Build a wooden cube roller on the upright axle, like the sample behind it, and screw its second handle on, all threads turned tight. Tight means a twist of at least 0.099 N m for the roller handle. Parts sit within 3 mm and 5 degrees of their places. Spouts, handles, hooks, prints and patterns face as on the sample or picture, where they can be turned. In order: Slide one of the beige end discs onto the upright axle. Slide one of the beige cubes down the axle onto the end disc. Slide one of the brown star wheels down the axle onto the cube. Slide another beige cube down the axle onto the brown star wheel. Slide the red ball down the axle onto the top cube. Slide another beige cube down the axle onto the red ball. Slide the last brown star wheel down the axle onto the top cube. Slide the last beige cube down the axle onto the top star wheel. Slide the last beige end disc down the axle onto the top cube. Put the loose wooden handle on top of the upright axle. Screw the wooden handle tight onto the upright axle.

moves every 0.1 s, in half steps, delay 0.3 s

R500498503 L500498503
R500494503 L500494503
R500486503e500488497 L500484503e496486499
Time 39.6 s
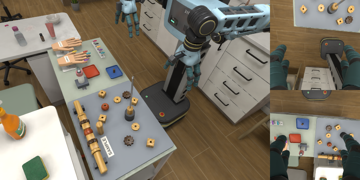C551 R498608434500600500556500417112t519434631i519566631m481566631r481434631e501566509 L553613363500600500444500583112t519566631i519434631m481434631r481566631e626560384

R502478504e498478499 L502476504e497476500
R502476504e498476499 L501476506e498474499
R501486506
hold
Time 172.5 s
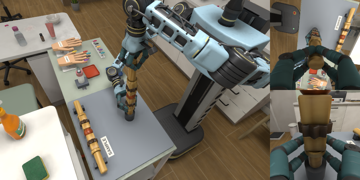C551 R507678365548517414412500452028t519478630i519523631m481521630r481481631e519646475 L507605365500600500407500462000t519508628i519495628m481488630r481515630e572574333

Ri499455472m499455469r499544469 L502498501500506500500t499498499i500506497m500512495r500486494e501496506
Ri499455471m499455469r499544468 L504498501500442500500t499504501i500498500m500504498r500494497e502492504
Ri499455472m499455469r499544469 L504498501500412500500t499511503i500488503m500494501r500503500
Ri499455472m499455469r499544469 L503498500500418500500t500513503i500484503m500491501r500506501
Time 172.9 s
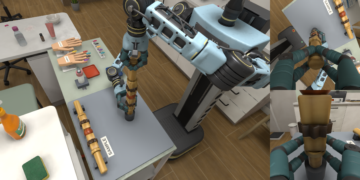C551 R507678365547517414412500452028t519478630i519523631m481521630r481481631e519646475 L506605365500600500401500510000t519507628i519494628m481488630r481515630e571575332

Ri499455472m499455469r499544469 L503498500500436500500t500512503i500483504m500492501r500508502
Ri499455472m499455469r499544469 L503500500500450500500t500505501i500488502
Ri499455472m499455469r499544469 L504500501500454500500i500496501m500498500r500503500
Ri499455472m499455469r499544469 L503500500500456500500r500501500e503494502
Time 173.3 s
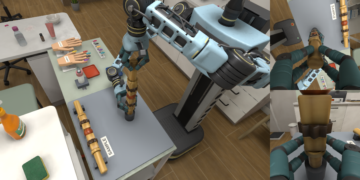C551 R507678365548517414412500452028t519478630i519523631m481521630r481481631e519646475 L507605365500600500405500468018t518519631i519484630m481482631r481518630e572574333

Ri499455472m499455469r499544469 L502500501500456500500i500501500r500499500
Ri499455472m499455469r499544469 L502498501500456500500
Ri499455472m499455469r499544469 L503498502500454503500i500501500
Ri499455472m499455469r499544469 L504498501500454503500
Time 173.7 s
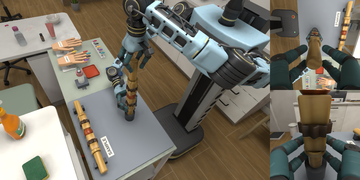C551 R507678365548517414412500452028t519478630i519523631m481521630r481481631e519646475 L507605365500600500418500443028t518522631i519477631m481479631r481522631e572573333

Ri499455472m499455469r499544469 L504500501500456500500
Ri499455472m499455469r499544469 L503498500500456500500
Ri499455472m499455469r499544469 L503500500500440500500e501494506
Ri499455472m499455469r499544469 L503498500500412500500
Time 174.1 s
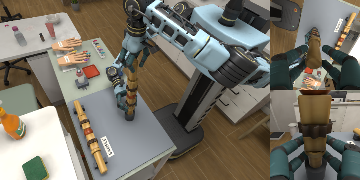C551 R507678365548517414412500452028t519478630i519523631m481521630r481481631e519646475 L507605365500600500436500423027t518522631i519478631m481479631r481521631e572573332

Ri499455472m499455469r499544469 L504500501500384500500
Ri499455472m499455469r499544469 L504498501500370500500e504488505
Ri499455472m499455469r499544469 L503498500502366501500
Ri499455471m499456469r499544468 L503498500502364501500
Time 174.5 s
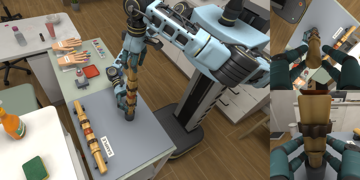C551 R507678365548517414412500452028t519478630i519523631m481521630r481481631e519646475 L507605365500600500471500404027t518522631i519478631m481479631r481521631e573572333

Ri499455471m499455469r499544468 L503500500502364501500e505486506
Ri499455472m499455469r499544469 L503500500500364500500
Ri499455472m499455469r499544469 L502498501500364500500
Ri499455472m499455469r499544469 L503498502500364500500e503488510
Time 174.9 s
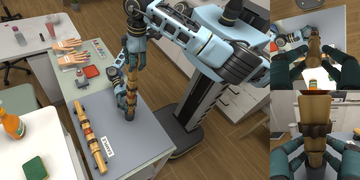C551 R507678365548517414412500452028t519478630i519523630m481521630r481481631e519646475 L507605365500600500547500412027t518522631i519479631m481479631r481521631e574570333

Ri499455471m499455469r499544468 L504498501500364500500
Ri499455471m499455469r499544468 L504500501500364503500e505484506
Ri499455471m499456469r499544468 L503498500500364503500
Ri499455472m499455469r499544469 L503498500500364500500e508484510
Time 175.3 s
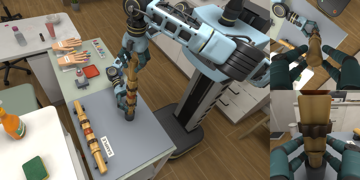C551 R507678365548517414412500452028t519478630i519523630m481521630r481481631e519646475 L507605365501600500598499483027t518522631i519479631m481479631r481521631e575567335

Ri499455472m499455469r499544469 L503498500500388500500
Ri499455472m499455469r499544469 L503500500500432500500
Ri499455471m499455469r499544468
Ri499455471m499455469r499544468 L504498501
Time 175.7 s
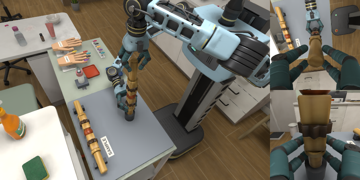C551 R507678365548517414412500452028t519478630i519523631m481521630r481481631e519646475 L507605365500600500587500550027t518522631i519479631m481479631r481521631e576564336

Ri499455472m499455469r499544469 Lt500494500i500506500m500510500r500494500
Ri499455472m499455469r499544469
Ri499455471m499455469r499544468 Lt500494500i500506500m500505500r500494500
Ri499455471m499455469r499544468 Lt500494500i500506500m500504500r500494500
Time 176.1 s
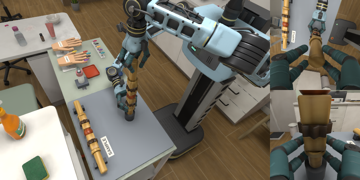C551 R507678365548517414412500452028t519478630i519523630m481521630r481481631e519646475 L507605365500600500575500567027t518522631i519479631m481479631r481521631e576564336

Ri499455471m499455469r499544468 Lt500497499i500504499m500503499r500496499
Ri499455472m499455469r499544469 Lt500495498i500508497m500508497r500492497
Ri499455472m499455469r499544469 Li500508496r500494497
Ri499455471m499455469r499544468 Lt500493498i500509497m500507498r500493498
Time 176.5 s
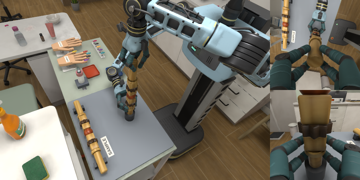C551 R507678365548517414412500452028t519478630i519523630m481521630r481481631e519646475 L507605365500600500575500566014t518515632i519485632m481487631r481514631e576564336

Ri499455471m499455469r499544468 Lt500492497i500510496m500507497r500493497
Ri499455471m499455469r499544468 Lt500491497i500511496m500508497r500492497
Ri499455472m499455469r499544469 Li500512495m500509496r500492496
Ri499455472m499455469r499544469 Lt500492497
Ri499455471m499455469r499544468
Ri499455471m499455469r499544468 Lr500493497
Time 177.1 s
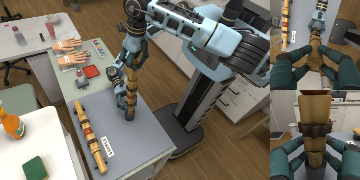C551 R507678365548517414412500452028t519478630i519523630m481521630r481481631e519646475 L507605365500600500575500566010t519513631i519487631m481492629r481509629e576564336

Ri499455471m499455469r499544468 L503498500500506500500
Ri499455472m499455469r499544469 L503498500500544500500
Ri499455472m499455469r499544469 L503498500500588500500
Ri499455471m499456469r499544468 L504498501500622500500e493516495
Ri499455471m499456469r499544468 L504498501500636500500i500512495m500508496r500491496
Ri499455472m499456470r499544469 L504498501500640500500t499494498i500513495m500507497r500490496
Ri499455472m499456470r499544469 L504498501500472500500t498495498i500514494m500506497r500489495e498500503
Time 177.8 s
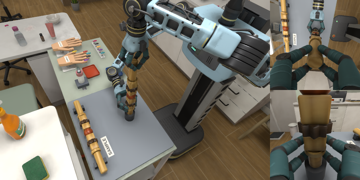C551 R507678365548517414412500452028t519478630i519523631m481521630r481481631e519646475 L506605365500600500591500541008t519512630i519487630m481494629r481509629e576566335

R504498501i499455472m499457471r499545468 Lt498496498i500515494m500505498r500488495
R504498501i499455472m499458472r499547466 Lm500505498
Ri499455472m499458472r499546466
R502498501500500500500i499455472m499457471r499545467
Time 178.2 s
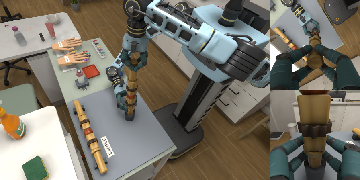C551 R507678365547517413412500453028t519478630i519523631m481519629r481479632e519646475 L506605365500600500600500503003t521508629i519488630m481498628r481509630e576566335

Ri499455472m499456470r499545468 Lt498494498i500511496m500506498r500490496
Ri499455472m499456470r499545468 Lt498491497i500516493m500511495r500485493
Ri499455472m499456470r499545468 Lt498490496i500517492m500512494r500484492
Ri499455471m499456470r499545467
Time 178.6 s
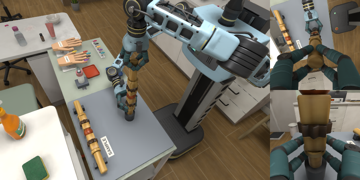C551 R507678365548517414412500452028t519478630i519523631m481520630r481480631e519646475 L507605365500600500597500525003t520509630i519490630m481496628r481508630e576566335

Ri499455471m499456470r499545467 Li500517491m500512493
Ri499455471m499456470r499545467 L503498500500508500500
Ri499455472m499456471r499544468 L503498500500520500500
Ri499455471m499456470r499545467 L503498500500532500500
Ri499455472m499456471r499544468 L504498501500538500500t498492496i500515493m500509495r500487493
Ri499455472m499456471r499544468 L504498501500540500500t498491496i500517492m500511494r500485492
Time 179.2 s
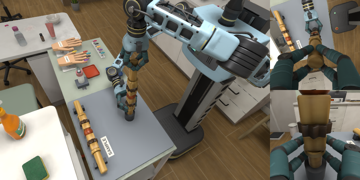C551 R507678365547517414412500452028t519478630i519523631m481520630r481480631e519646475 L507605365500600500598500518002t520509630i519490630m481497628r481508630e576566335

Ri499455472m499456471r499544468 L504498501500540500500
Ri499455472m499457471r499545468 L504498501500536500500
R503498500500500500500i499455472m499457471r499545468 L504498501500498500500
Ri499455471m499457471r499545467
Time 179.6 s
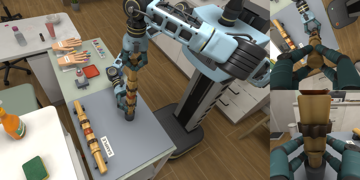C551 R507678365547517413412500453028t519478630i519523631m481520630r481480631e519646475 L507605365500600500600500498002t521507629i519488631m481498628r481509630e575567334

Ri499455472m499458472r499545467
Ri499455472m499458472r499545467
Ri499455472m499458472r499545467
Ri499455472m499458472r499545467 Lt498492496i500519491r500483492
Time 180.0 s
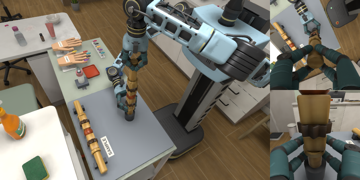C551 R507678365546517413412500453028t519478630i519523631m481520630r481480631e519646476 L507605365501600500600499500002t521507629i519488631m481498628r481509630e575568334

Ri499455472m499458472r499545467 Lt498498498i500513494m500503498r500489495
Ri499455472m499458472r499545467 L503496500t498511501i500496499m500486502r500506500
Ri499455472m499458472r499545467 L503492500t498523502i500482501m500472504r500521501
Rt500527488i499460478m499462478r499541474 L503490500t498525502i500479501m500468504r500523501
R503498502t500512496i499481493m499482493r499519492 L504482501t498519501i500481499m500468502
Rt500499500i500501500m500501500r500499500 L506472499t499508500i500488499m500475500
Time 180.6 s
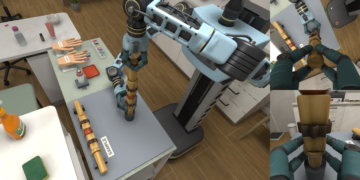C551 R507678365546517413412500453028t519478630i519523631m481520630r481480631e519646476 L507605365501600500600499500019t520516630i519481631m481492628r481515630e575567334

Rt500497500i500502500m500502500r500497500 L506458499500500503500t500502500i500497500m500493500
R502498501t500495500i500504500m500504500r500495500 L503444500499500504500t500499500i500502500m500502500
Rt500485500i500514500m500514500r500483499 L507436500500500510500
R500498503t500485500i500515500m500516500r500483499 L514436500500500514500e524470500
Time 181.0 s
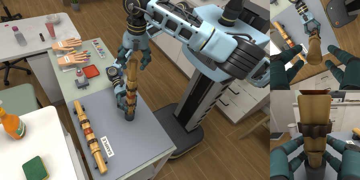C551 R507678365547517413412500453033t519476630i519525631m481522630r481477632e519646476 L507601365500600500600500499054t519534631i519464631m481462631r481532631e575566336

R493498517t500491500i500510500m500512500r500488499 L530444499501500520500m500502500
R482498536i500503500m500506501r500496500 L548458497500500524500
R467488565t500500501 L566470497502500526500
R456474587 L573480497502500526500
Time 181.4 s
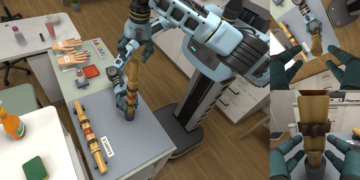C551 R506678366547517413412500453060t519462630i519538631m481536630r481462631e519646476 L508590365493600500600507499050t519533631i519466631m481466631r481533631e579562336

R458466585 L567488498501500520500
R465464571 L554494499501500513500
R477474543 L534498500500500507500
R490486522
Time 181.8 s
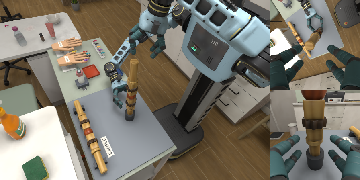C551 R501676376546517413412500453060t519461631i519538631m481538631r481462631e519643484 L517586364479598501598521499050t519533631i519467631m481467631r481533631e591558324

hold
hold
hold
R503498500499500502500
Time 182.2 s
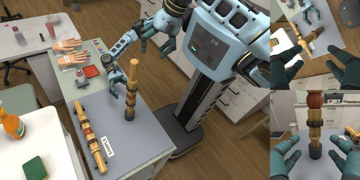C551 R497672384547517413412500453060t519462631i519538631m481538631r481462631e519641488 L522586364474597500597526499050t519533631i519467631m481467631r481533631e594558320

hold
hold
hold
hold
hold
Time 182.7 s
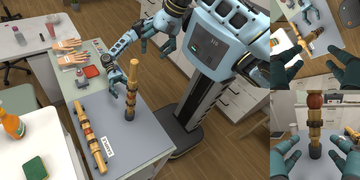C551 R497672384547517413412500453060t519462631i519538631m481538631r481462631e519641488 L522586364475597500597525499050t519533631i519467631m481467631r481533631e594558320

hold
hold
hold
hold
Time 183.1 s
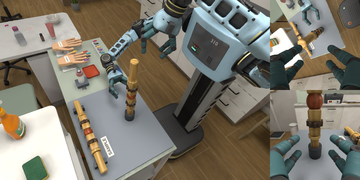C551 R497672384547517413412500453060t519462631i519538631m481538631r481462631e519641487 L522586364475597500597525499050t519533631i519467631m481467631r481533631e594558320

hold
hold
hold
hold
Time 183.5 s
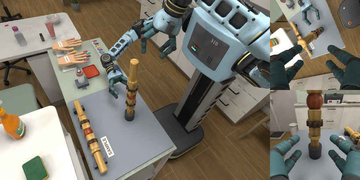C551 R497672384547517413412500453060t519462631i519538631m481538631r481462631e519641487 L522586364475597500597525499050t519533631i519467631m481467631r481533631e594558320

done
